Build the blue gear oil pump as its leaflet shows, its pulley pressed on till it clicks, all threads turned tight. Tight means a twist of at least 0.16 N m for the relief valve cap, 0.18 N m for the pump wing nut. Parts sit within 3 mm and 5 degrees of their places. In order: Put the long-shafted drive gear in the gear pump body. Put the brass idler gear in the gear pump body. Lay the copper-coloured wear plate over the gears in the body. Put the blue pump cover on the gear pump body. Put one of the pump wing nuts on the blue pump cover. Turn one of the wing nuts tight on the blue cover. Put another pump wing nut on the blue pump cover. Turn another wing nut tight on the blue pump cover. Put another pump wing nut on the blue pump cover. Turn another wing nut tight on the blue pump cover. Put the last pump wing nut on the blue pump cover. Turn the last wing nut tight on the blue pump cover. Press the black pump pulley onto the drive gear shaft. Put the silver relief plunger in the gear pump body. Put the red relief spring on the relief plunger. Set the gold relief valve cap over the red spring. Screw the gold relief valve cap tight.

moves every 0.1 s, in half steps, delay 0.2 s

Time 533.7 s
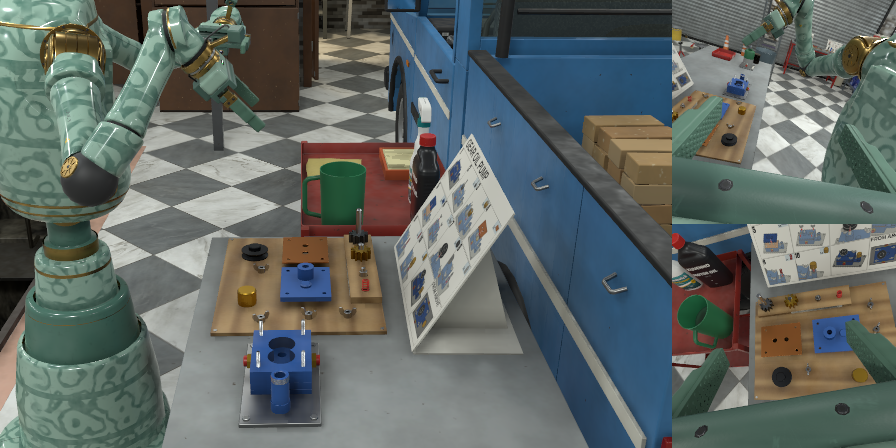C523 R465605616565573520518511402110e399619568 L431596728500507400400494499110e372624808

hold
B500499500
B500496499
B500491497
R501500497 B501486496
B501481495
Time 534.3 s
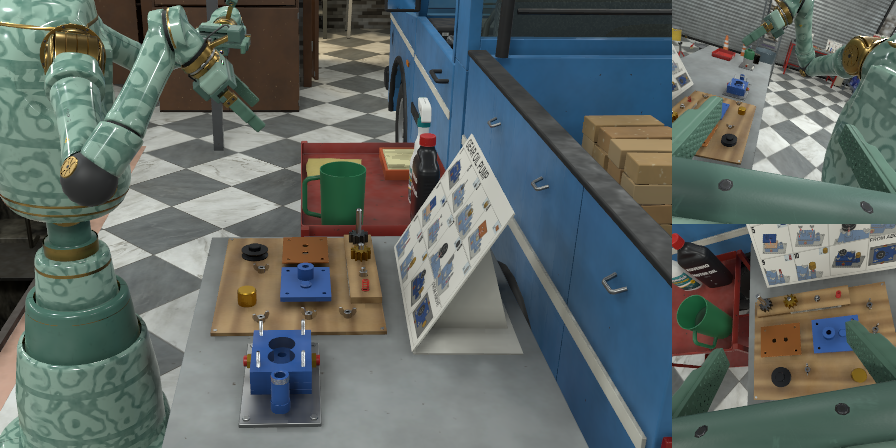C523 R465605615565573520518511402110e399619567 L431596727500507400400494500110e372624808

B501477494
L499498498 B501473493
B501469492
B501465490
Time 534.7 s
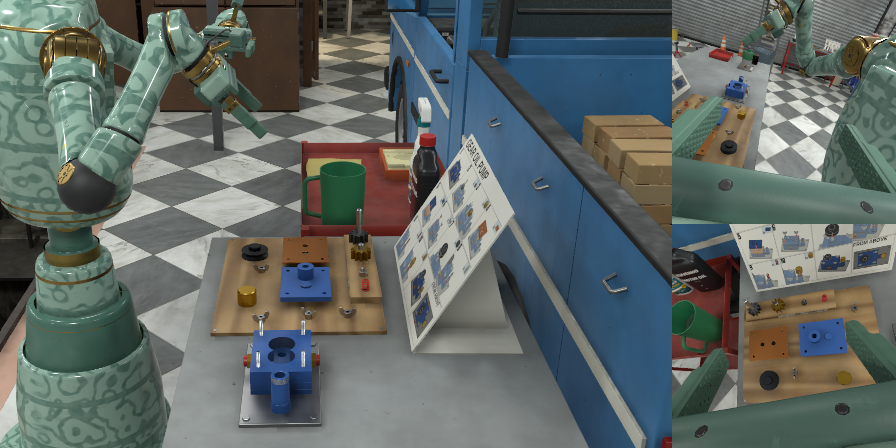C523 R467605605566573519516511402110e400619559 L435597717498507400400494501110e377624800

B502461489
B502458489
B502455488
B502451487
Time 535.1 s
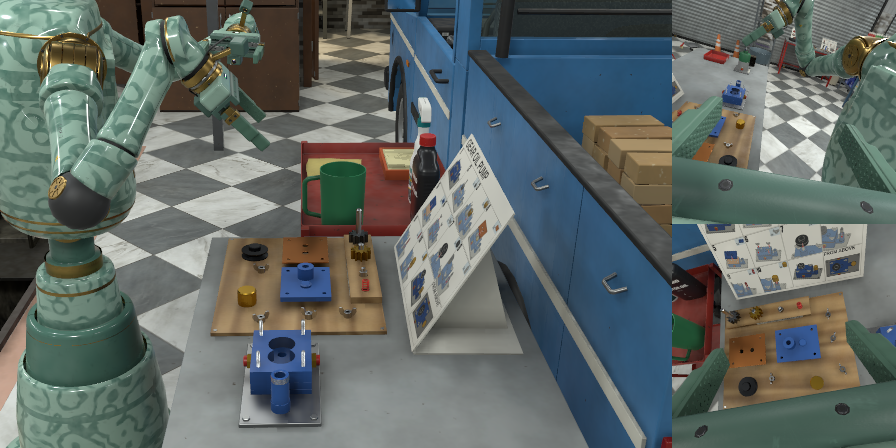C523 R470605587566573517513511401110e401619544 L442596700496507400400494504110e385624786

B501449486
B501447485
B502445485
B502443485
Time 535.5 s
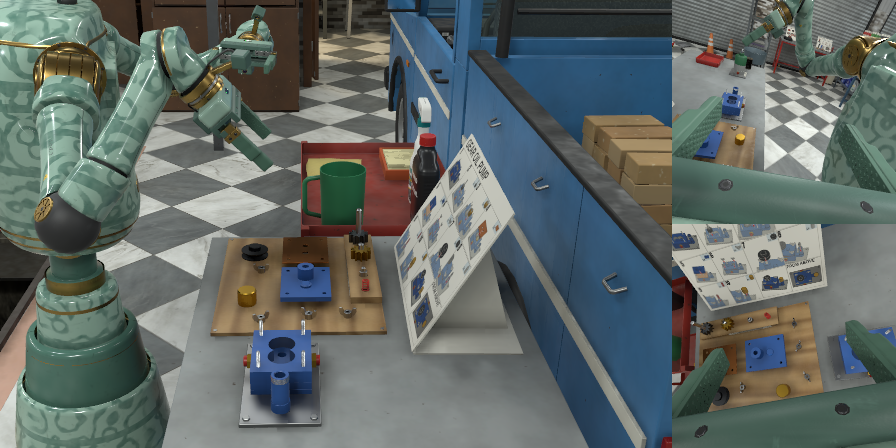C523 R473605562567573514509511401110e403619523 L450596676491507401401494508110e396624765

B502442484
B502441484
B502441484
B502441484
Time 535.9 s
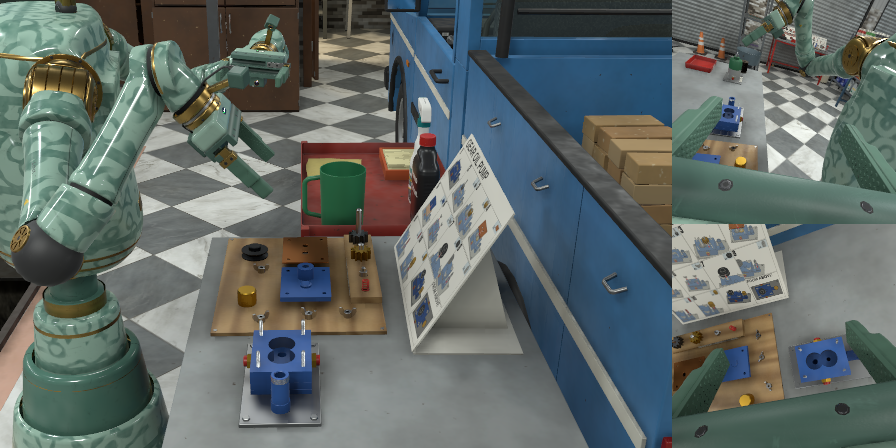C523 R476605533567573511504511401110e404619498 L457596649487507401401494513110e408624740

B502441484
B502442484
B502444485
B502445485
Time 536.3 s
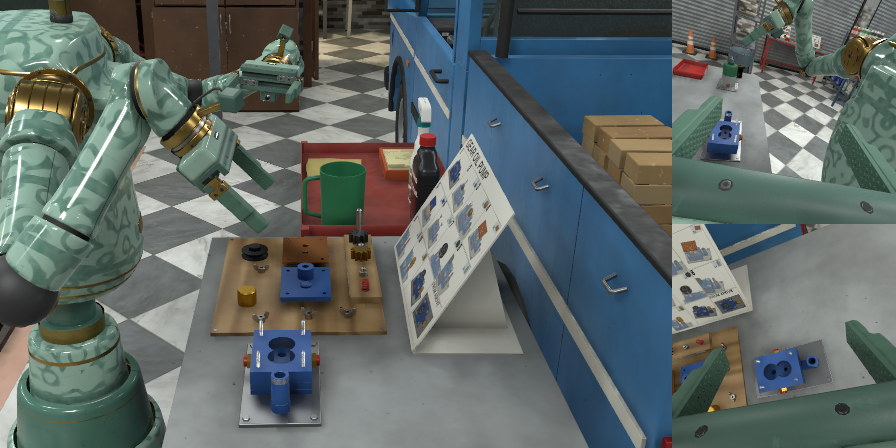C523 R477605503568573508500511401110e403619471 L464596619482507402402494517110e419624713

B502446485
B502448486
B502451487
B501454488
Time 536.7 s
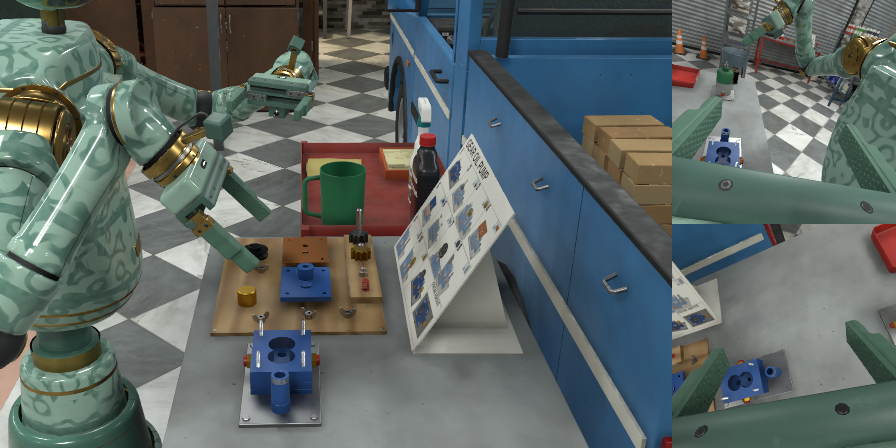C523 R477605476568573505495511401110e402619447 L469596592478507403403494522110e429624687

B501457488
B502460489
B502464490
B501467491
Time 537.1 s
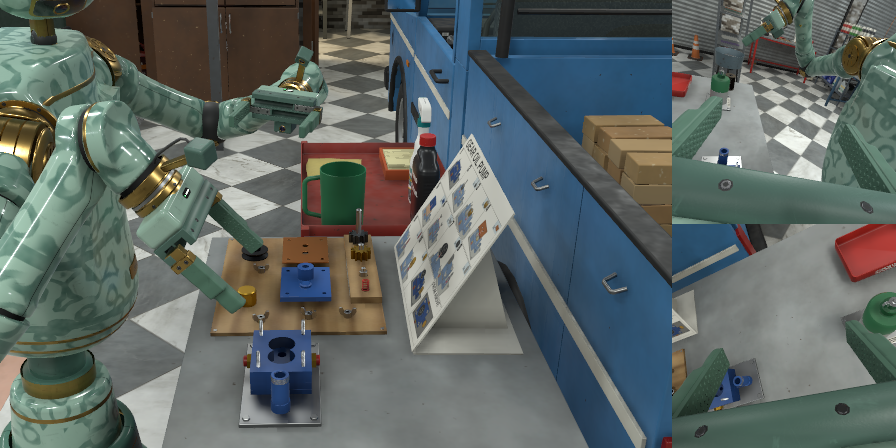C523 R475605453568573502492511401110e399619426 L472596569474507404403494525110e435624665

B501471492
B501476494
B501480495
B501485496
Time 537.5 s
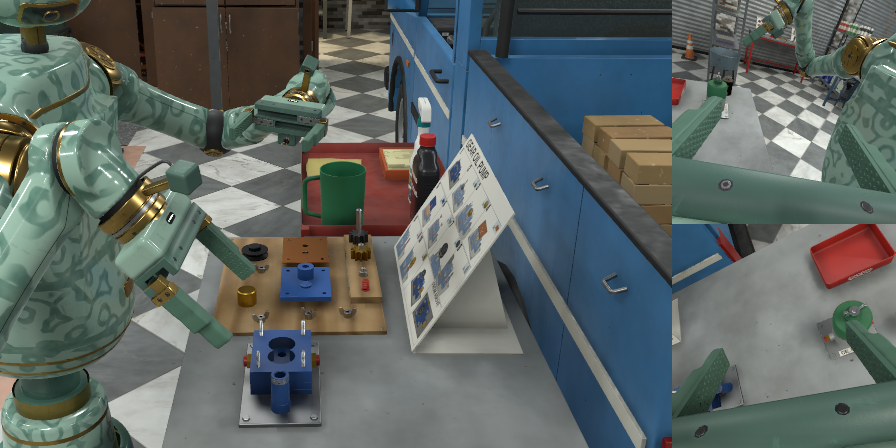C523 R474605437568573501489511401110e397619411 L474596553472507404404494528110e440624649

B500490497
B500494498
hold
hold
